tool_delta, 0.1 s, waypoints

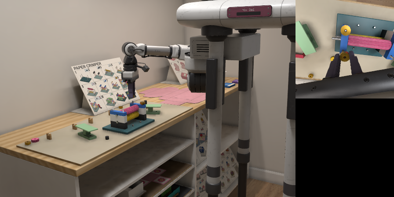R -93 376 1649, 0 100 0, -25 0 -97, 23. Base. Camera 1381, -1 23 97, 100 4 0

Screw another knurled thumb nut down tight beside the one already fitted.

R499495506500500495477 B500500500
